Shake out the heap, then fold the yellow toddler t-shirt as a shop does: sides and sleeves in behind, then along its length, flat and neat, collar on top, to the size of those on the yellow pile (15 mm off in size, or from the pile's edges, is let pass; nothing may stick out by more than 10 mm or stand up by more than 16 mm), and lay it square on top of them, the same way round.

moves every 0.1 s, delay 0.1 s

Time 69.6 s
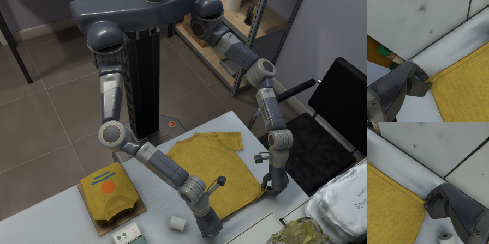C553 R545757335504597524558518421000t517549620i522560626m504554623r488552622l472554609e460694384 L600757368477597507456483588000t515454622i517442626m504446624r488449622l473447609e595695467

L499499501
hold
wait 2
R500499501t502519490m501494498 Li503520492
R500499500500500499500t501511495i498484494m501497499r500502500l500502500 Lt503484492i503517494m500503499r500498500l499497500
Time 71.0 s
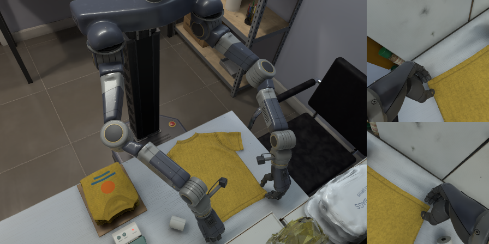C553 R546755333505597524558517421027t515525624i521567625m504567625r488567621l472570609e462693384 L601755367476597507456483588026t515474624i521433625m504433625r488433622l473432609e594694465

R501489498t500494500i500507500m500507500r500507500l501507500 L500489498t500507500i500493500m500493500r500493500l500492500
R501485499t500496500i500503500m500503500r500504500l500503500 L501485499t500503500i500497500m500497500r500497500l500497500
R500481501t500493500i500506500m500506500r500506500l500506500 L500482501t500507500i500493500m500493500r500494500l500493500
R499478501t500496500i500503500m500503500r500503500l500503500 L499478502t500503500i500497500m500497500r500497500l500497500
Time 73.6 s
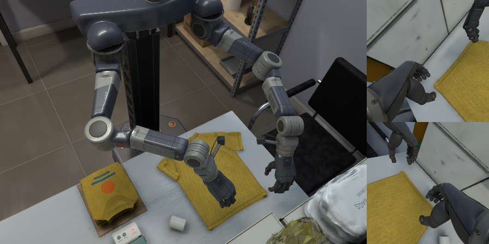C553 R551733358502599515581507442051t515513624i521580625m504580625r487581621l472583609e452686381 L600738369488599506486492599044t515482625i521423625m504422625r488421622l472419609e600687470

R510493536496487498500 L497498505497514496500t499500500i500500501
R511494538496486498500 L496499504497514496500t500495500i500503500m500502499r500501500l500501500
R511496539496486499500 L496499505497514496500t500499500i500502500m500502500r500502500l500501500
R512498540497486499500e511500501 L497499505497514496500t501496500i500503500m500502500l500501500
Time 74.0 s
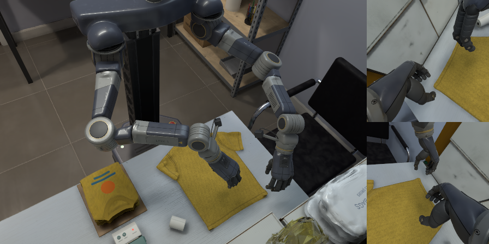C553 R556730374502600509591502459051t515513624i521580625m504580625r487581621l472583609e452687381 L599738370496600503507497600041t515480624i521424626m504423625r488423622l472421609e600689472

R514499541497486499500t500501500l500499500e513499501 L497499505497515497500t500501500i500501500m500499500l500501500
R515501542498485500500e517501502 L496500505497515497500m500501500
R516502543499485501500t500502500r500499500l500499500e522501503 L496501505497515498500l500501500
R517503544499486501500t500501500i500499500m500499500e524500504 L496502504497515499500
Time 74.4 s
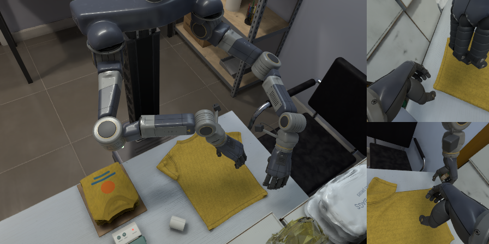C553 R562731391501600505598500480051t515514624i521580625m504580625r487581621l472582609e458687382 L598738372501600499529501596040t515481624i521426625m504424625r488424622l472422609e601691474

R517503544498486501500i500500501m500500501l500499500e525500505 L496505504497515499500i500501500r500501500l500501500
R517504543498486500500t500505500i500498500m500499500r500499500e527501507 L496506505498515499500
R517505540499487500500t500501500i500499500m500500501e527501508 L496506504498515498500
R516506537499487501500m500499500 L496507504497514498500t500499500m500501500
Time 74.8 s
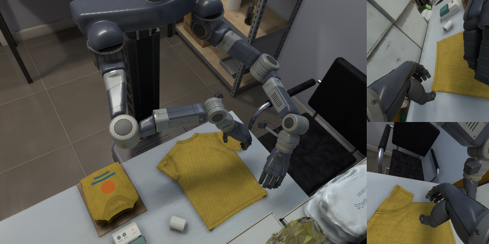C553 R570733411499600502600501502047t515517624i521578625m504579625r488579622l472581609e469686384 L597740373502600495551503586040t515481624i521426625m504425625r488425622l472423609e600694473

R515507534499487501500m500499500r500499500l500499500 L496509504497513499500m499500500l500501500
R514507530499488500500 L496509503498512499500m500501500
R512508526499489500500 L496508503498512499500i500501500r500501500
R510509521499491500500 L495508503498511499500i500501500
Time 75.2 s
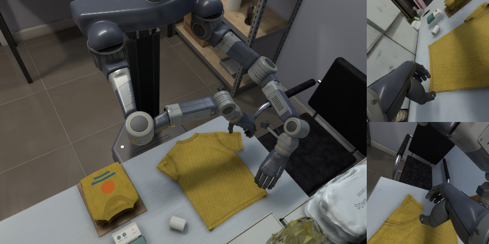C553 R577736425497600500598503521047t515516624i521578625m504579625r488579622l472580609e480688388 L595745374503599490567506574039t515480624i521427625m504426625r488425622l472424609e598696472

R509510518499492500500 L496508503498510499500i500499500
R507513515500493500500e511504508 L496508502499509499500i500499500
R505517512500495499500 L496507502499508499500i500501500
R504519509500496499500 L497506502499507499500t500499500i500501500
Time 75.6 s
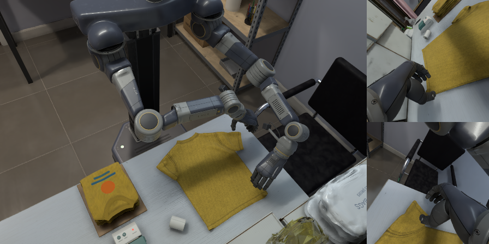C553 R581742432497600499595503532047t515516624i521578625m504579625r488579622l472580609e486689393 L594748375502599487578506563039t515480624i521426625m504427625r488426622l472424609e596697470

R503517508500496500500 L497505502499506499500
R501510504 L498502502499504500500
hold
hold
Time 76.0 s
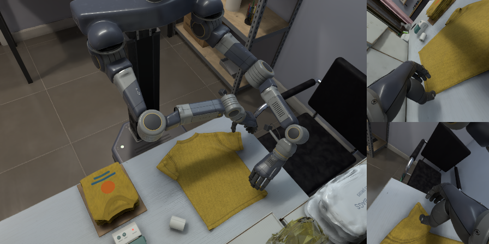C553 R583748435497600499593504536047t515516624i521578625m504579625r488579622l472580609e488693395 L594751376501599486582507557037t515479624i521427625m504427625r488426622l472424609e595698468

hold
hold
R499503500r500499500 L499502500
R499507499500500499500t501505500i500497500m500498500r500498500l500499500 L499505500i500501500r500501500l500501500
R498511498t500501500i500498500 L498508501i500501500m500501500
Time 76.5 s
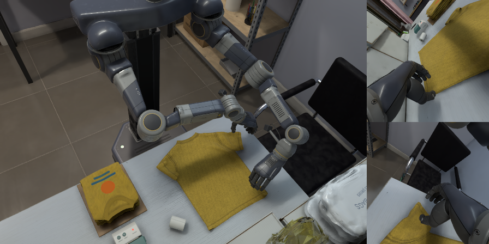C553 R583749434497600499593503536047t515516624i521578625m504578625r488578622l472580609e488693395 L594751376501599486582507557037t515479624i521427625m504427625r488426622l472424609e594698468

R498513497t500504500i500498500l500498500 L498510501501500501500m500500501
R498514497500500499500t500499500m500499500r500499500 L499510500t500499500m500501500
R498514497t500499500r500499500 L498509500500500501500
R498511498t500499500i500499500m500499500l500499500e499504501 L498508501
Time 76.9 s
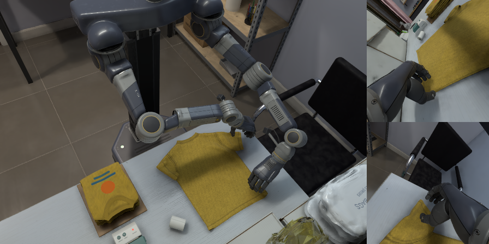C553 R583754433498600499593502536042t515519624i521576625m504577625r488577622l472579609e487697396 L593755375500599487582508557037t515479624i521428625m504427626r488427622l472425609e593699466

R498509499m500499500e499502500 L499507501
Rt500501500 L499503501500500500500
hold
R499499500501500499500
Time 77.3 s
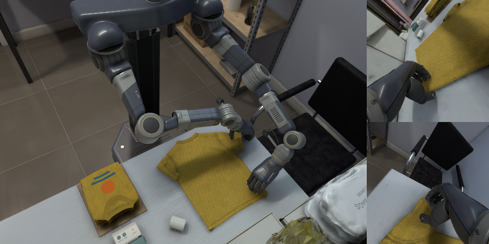C553 R582758432498600499593502536042t515518624i521575625m504575625r488576622l472578609e487698396 L593758375499599486582508557036t515479624i521428625m504428625r488427622l472425609e592700466

hold
R498499500500500500500
hold
R499499501
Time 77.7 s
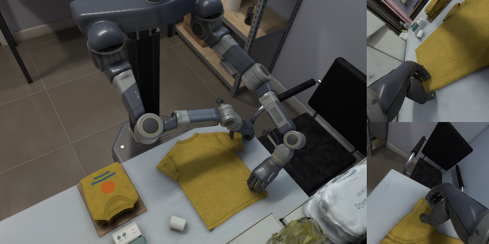C553 R582758432499600499593502536042t515518624i521575625m504575625r488576622l472578609e486699396 L593758375499599486582508557036t515479624i521428625m504428625r488427622l472425609e592700466

hold
L498499501
hold
L498499501
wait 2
R499500500
L499500501
R499501501 L499501500
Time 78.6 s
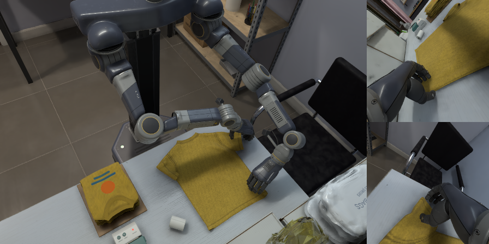C553 R582758432499600499593502536042t515518624i521575625m504575625r488576622l472578609e486699396 L593758375499599486582508557036t515479624i521428625m504428625r488427622l472425609e592700466

L498502500
R499501500 L498502500
L499502501
R499501500 L499503501
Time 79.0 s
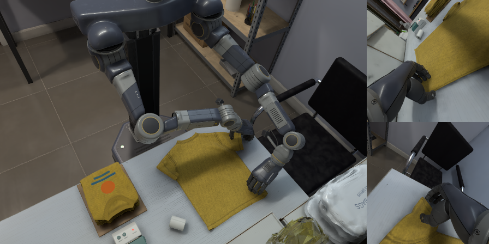C553 R582759432499600499593502536042t515518624i521575625m504575625r488576622l472578609e486699396 L593759375500599486582508557036t515479624i521428625m504428625r488427622l472425609e591700465

R499501500
R499501500
R499501500
hold
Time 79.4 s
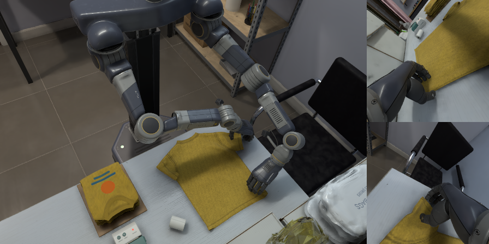C553 R582760432499600499593502536041t515519624i521575625m504575625r488576622l472578609e486699397 L593759375500599486582508557036t515479624i521428625m504428625r488427622l472425609e591700465

L499502501
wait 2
R499501501 L499502501501500500500
L499503501502500500500
L498503501502500500500
R499502500 L498503501502499499500
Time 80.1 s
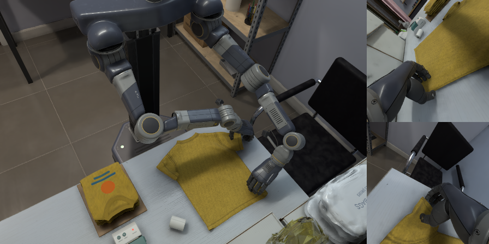C553 R582760432499600499593502536041t515519624i521575625m504575625r488576622l472578609e486699397 L593759375500599488582507557035t515478624i521428625m504428625r488427622l472425609e590700464

L499503501502499499500
Lt500500501
Rt500503500i500499500m500499500r500494500l500494500 Lt500497500i500502500m500501500r500506500l500507500
Rt501511498i500495499m500497499 L499503501t501489498i500506499m500503499
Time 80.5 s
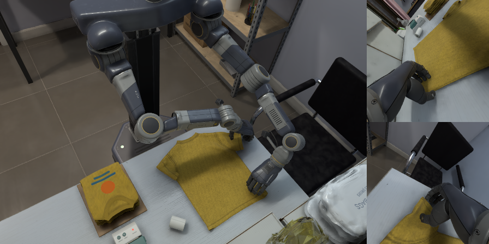C553 R582760432499600499593502536041t515518624i521575625m504575625r488576622l472578609e486699397 L593760375501600491581504558035t515479624i521428625m504428625r488427622l472425609e590699463

Rt501519497i500491499m500495499r500495500 Lt502481496i500510498m500505499r500506500
Rt501518496i500490498m500495499r500497500l500498500 Lt502484496m500505499l501503500
Rt501516495i500490498m500493499r500496500l500497500 Lt501488496i500508498m500505499r500503500l501503500
R498501501t501507498i500494499r500495500l500495500 L499502502t500496499i500504500r500504500l500504500
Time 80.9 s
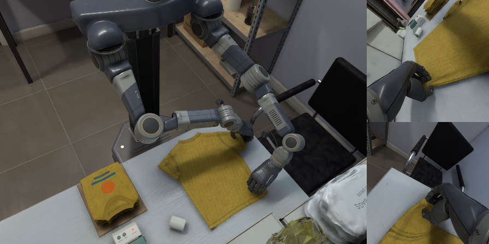C553 R582760432499600499593502536019t516535622i521567624m504570624r488569622l472572609e486700397 L593760375501600491581505558013t516463621i521437624m504432624r488434622l472432609e590699463

R498501501t500498501i500499500m500497500r500496500l500495500 Lt499502502i500501501m500501501
R499501501t499493503i500501501m500499501r500496500l500495500 L500503502t499506503i500499501r500503500l500503500
R499502500t499493503i500502501r500497500 Lt499506502m500501501r500503500l500503500
Rt500494502i500503501 Ll500503500
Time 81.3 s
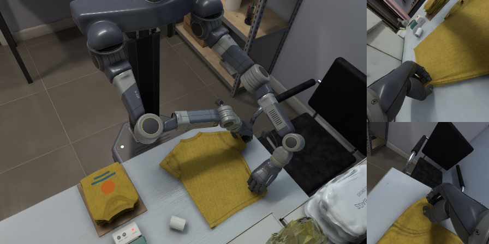C553 R582760432499600499593501536010t516538621i521562623m504565624r488564622l472566609e486700397 L593760375501600490581505558010t516463622i521440624m504435625r488438622l472436609e590699463

Rt500494502i500502501r500498500l500498500 Lt500504501i500498501r500502500
R499503500t500494502i500502501 Lt500504501
Ri500502501l501500500 Li500497501l500499500
Rt500493502i500504501m500502501r500503500l500503500 Lt500505501i500496501m500499500r500497500l500497500
R498503500i500503501m500501501r500505500l500505500 Lt500505502m500500501r500495500l500495500
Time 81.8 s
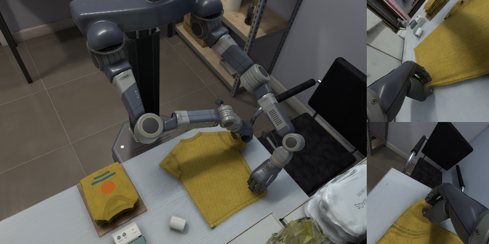C553 R582760432499600499593501536015t516534622i521563624m504565624r488561622l473563609e486700397 L593760375501600490581505558013t515466623i521440624m504436625r488441622l472438609e590699463

R498502500t499494502 Lr500495500
Rt500499500r500497500l500497500 Lt500501501i500498501r500502500l500502500
Rt501508498i500496499m500497499 Lt501492498i500503500m500503499r500504500l500504500
Rt501515496i500492498m500495499 Lt501485495i500508498m500505498r500504500l500504500
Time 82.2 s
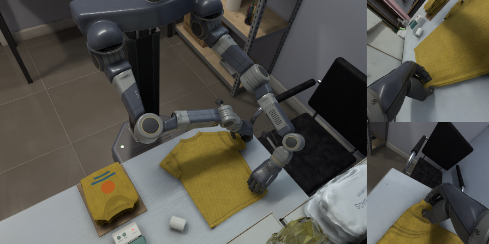C553 R582760432499600499593501536018t515532623i521565625m504566625r488563622l472565610e486700397 L593760375501600490581505558014t515466623i521438625m504436626r488438622l472436609e590699463

R499502500t501515496i500492498m500496499 L499503502r500503500
Rt502518493i499490497m500495498r500499500l500499500 L500503502t501488496i500507498m500504499l500502500
Ri499491497m500495498r500498500l500498500 Lm500503499
R499502501t501511495i499492498m500496499 Lr500501500
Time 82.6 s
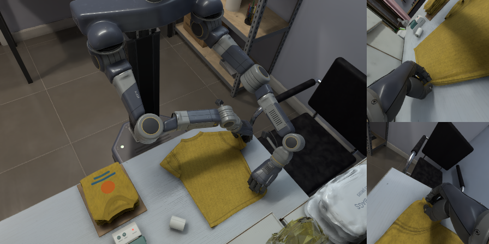C553 R582760432499600499593501536001t516544620i521559624m504560623r488561622l472562609e486700397 L593760375501600490581505558001t516458621i521442624m504440624r488442622l472440609e590699463

R499502500t501509497i500493498r500498500l500498500 Lt501492497r500502500l500502500
Rt501506498i500494499m500498500r500498500l500498500 Lt500494498i500505499m500502500
R499503500t501503499i500496499m500499500r500498500 Lt500496499i500504499
Rt501508497i500493498m500497499r500498500l500498500 Lt501490496i500507498m500503499
Rt501508497 L499504502i499508498m500503499r500501500l501501500
Rt502516493i500489497m500495499 Lt502482492i499512496m500506498
Rt503521490i499486495m501494498 Lt502479490i499513495
Rt503522489 Lt503476488i499515494m501507497r500501500l500501500
Rt503523488i499485494m500494497r500499500l501499500 L500503501t503476488
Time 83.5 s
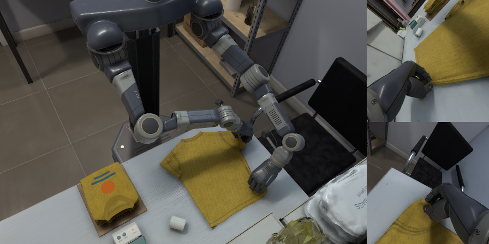C553 R582760432499600500593501536000t516544621i521559624m504558624r488556622l472558609e486700397 L593760375501600490581505558000t516458622i520442624m504442624r488445622l473443609e590699463

Ri499484494m500493497 Lt503475487i500516494r500501500
R499503500r500499500 Lm500507497l500501500
Rr500499500l500499500 Li500517494r500501500
R499502500t503523488r500499500 Lm500508497l500501500
Lr500501500
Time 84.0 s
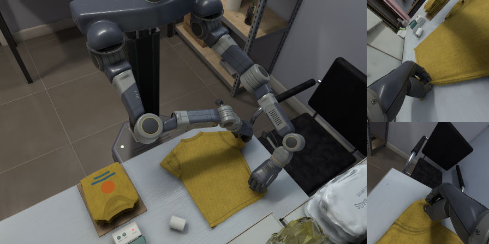C553 R582760432499600500593501536000t516544621i520559625m504557624r488555622l473557609e486700397 L593760375501600490581505558000t516457622i520442625m504443624r488446622l473444609e590699463

Rt503524488i500483494r500499500 Lt503474487i500517493r500501500l500501500
Rl500499500 Li500518493
Rm500493497 Lm500508496
Rm500492497r500499500 Lt503473486r500501500l500501500
Ri498482493l500499500
Rt502524487
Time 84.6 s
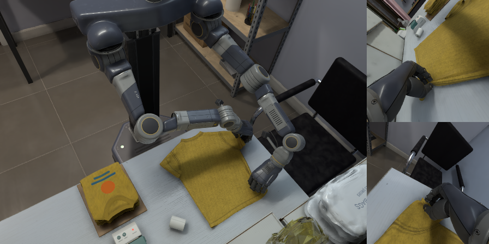C553 R582760432499600500593501536000t516544622i521559625m503556624r488553622l472555609e486700397 L593760375501599490581505558000t517457622i523443625m503444624r488448622l472446609e590699463

Rm501493497
R499500500t503525487 L499503502
R498495499500499499500 L498500502501500498500
R498490499501499498500r500499500 L498497502m501508497
R497487499501499497500m501492497l500499500 L497496501501500497500
R495486499501498497500t503525487 L496494500502501497500r500501500
